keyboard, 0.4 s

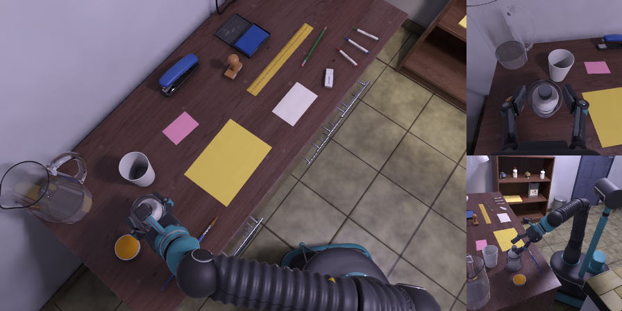R -198 732 121, -59 58 56, 69 0 73, 67. Camera 871, 0 95 32, 100 0 0

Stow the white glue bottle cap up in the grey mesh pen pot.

> d37 r42 s35
